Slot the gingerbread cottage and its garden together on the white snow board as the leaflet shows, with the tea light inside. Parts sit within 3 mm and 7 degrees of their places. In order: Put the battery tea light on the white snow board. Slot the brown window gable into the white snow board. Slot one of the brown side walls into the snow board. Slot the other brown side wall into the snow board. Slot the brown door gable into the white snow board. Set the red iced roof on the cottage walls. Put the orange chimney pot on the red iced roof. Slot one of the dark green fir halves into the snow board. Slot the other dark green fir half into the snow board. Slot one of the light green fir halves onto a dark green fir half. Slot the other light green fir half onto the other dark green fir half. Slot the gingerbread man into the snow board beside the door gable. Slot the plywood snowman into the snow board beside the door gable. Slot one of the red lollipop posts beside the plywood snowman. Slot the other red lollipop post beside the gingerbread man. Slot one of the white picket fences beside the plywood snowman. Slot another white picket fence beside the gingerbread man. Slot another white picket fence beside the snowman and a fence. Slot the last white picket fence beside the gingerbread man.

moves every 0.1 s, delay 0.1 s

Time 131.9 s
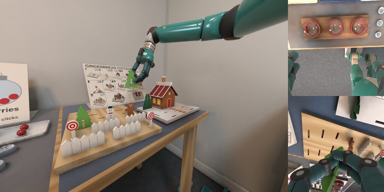C510 R493502362462590479576517437000t500496643i512500643m488508646e576458332 L397470233500600500583500556126t500575645i512426647m488426647e378445168 E466510

R538476520500519500500
R537477520500519500500
R536477520500518499500
R537477520500518499500
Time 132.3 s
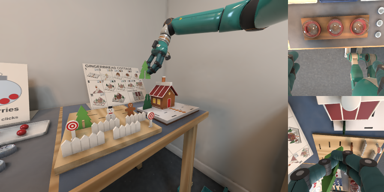C510 R509491371457590490554517418000t500496643i512500643m488508646e587453326 L397470233500600500583500556126t500575645i512426647m488426647e378445168 E466510

R537477519500519500500
R537477520500519500500
R537478520500519500500
R536482520500519500500
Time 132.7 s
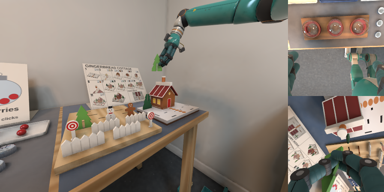C510 R526481379456590502529517406000t500496643i512500643m488508646e593451321 L397470233500600500583500556126t500575645i512426647m488426647e378445168 E466510

R535489519500518499500
R531500517500516499500
R528513515500514500500
R522527512500512500500t500520489m500474485
